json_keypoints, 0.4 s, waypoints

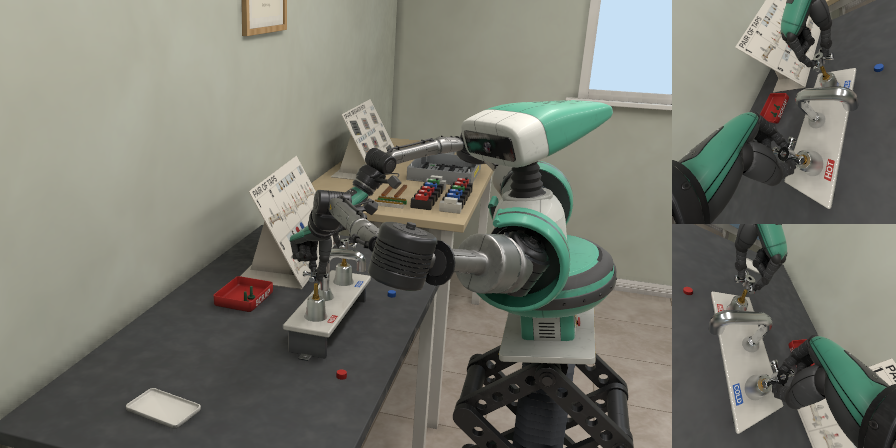R 490 -104 180, 0 0 -100, 71 70 0, 8, tips 15 30 124, 16 61 125, 7 45 63, -10 42 56, -22 42 51. L 489 107 181, -1 0 -100, -71 71 0, 8, tips 15 -30 124, 15 -61 126, 7 -45 63, -10 -43 56, -22 -42 51. Base. Camera -2 1510 812, 29 -90 -33, -95 -31 2
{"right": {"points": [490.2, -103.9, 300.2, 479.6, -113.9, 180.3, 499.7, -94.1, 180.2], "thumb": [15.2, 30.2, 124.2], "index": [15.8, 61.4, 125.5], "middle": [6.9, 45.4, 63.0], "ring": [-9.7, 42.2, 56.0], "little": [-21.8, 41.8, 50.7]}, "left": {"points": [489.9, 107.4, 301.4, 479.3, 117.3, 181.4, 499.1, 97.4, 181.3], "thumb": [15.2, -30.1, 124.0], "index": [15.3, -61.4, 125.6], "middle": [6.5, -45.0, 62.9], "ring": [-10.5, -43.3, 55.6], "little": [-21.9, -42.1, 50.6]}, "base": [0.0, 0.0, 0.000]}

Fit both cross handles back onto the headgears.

{"right": {"points": [490.5, -103.0, 296.0, 482.9, -110.2, 176.0, 497.2, -96.1, 176.0], "thumb": [16.9, 44.9, 120.2], "index": [17.9, 47.6, 120.7], "ring": [-10.6, 42.1, 55.8], "little": [-21.5, 41.8, 50.6]}, "left": {"points": [489.8, 107.6, 296.2, 482.1, 114.6, 176.2, 496.2, 100.4, 176.2], "thumb": [16.2, -43.6, 120.2], "index": [17.4, -47.5, 121.2], "middle": [6.5, -45.0, 62.8], "ring": [-10.7, -43.7, 55.4], "little": [-21.2, -41.4, 51.0]}, "base": [0.1, 0.0, 0.000]}
